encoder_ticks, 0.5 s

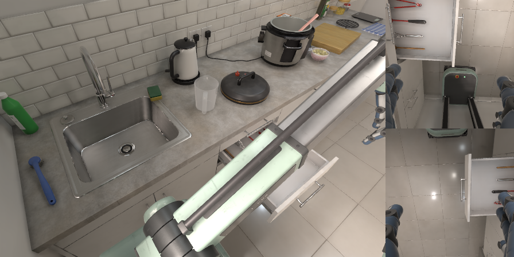R joints -18 115 225 0 -115 -72, 608 8 601, 0 0 -100, 0 100 0, 126, tips 0 -75 146, 12 74 147, -12 74 147. L joints 0 113 268 0 -113 90, 683 170 600, 0 0 -100, 0 -100 0, 126, tips 0 75 145, 12 -74 147, -12 -74 147. Torso joints 673. Camera 6 65 1033, 39 55 -74, 82 -58 0
1847,3356,225,2048,740,1225,126,0,-75,146,12,74,147,-12,74,147,2048,3336,268,2048,760,3072,126,0,75,145,12,-74,147,-12,-74,147,673

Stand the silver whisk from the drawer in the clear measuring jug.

1847,3349,221,2048,747,1225,126,0,-75,146,12,74,147,-12,74,147,2048,3329,265,2048,767,3072,126,0,75,145,12,-74,147,-12,-74,147,621
